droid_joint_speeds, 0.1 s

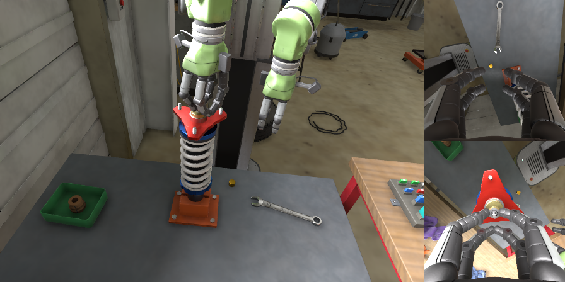R joints -16 26 68 20 118 150 -14, 597 -53 409, 0 0 -100, -84 54 0, 13, tips 18 -14 146, 18 15 146, -18 5 145, -18 -5 145. L joints -12 -12 74 56 107 162 -72, 492 111 322, 0 0 -100, 98 -20 0, 33, tips 18 24 146, 18 -24 147, -18 -24 146, -18 24 146. Torso joints 830. Base. Camera 1073 21 726, -75 -8 -65, -16 98 6

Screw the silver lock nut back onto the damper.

[0.05, 0.14, -0.14, 0.00, -0.08, 0.08, 1.91, 1.00, 0.000, 0.000, 0.000, 0.000, 0.000, 0.000, 0.000, 0.000, 0.000, 0.000, 0.000, 0.000, 0.00, -0.01, 0.05, -0.04, -0.02, 0.02, -0.02, 0.74, 0.000, 0.000, 0.000, 0.000, 0.000, 0.000, 0.000, 0.000, 0.000, 0.000, 0.000, 0.000, -0.010, 0.000, 0.000, 0.00]
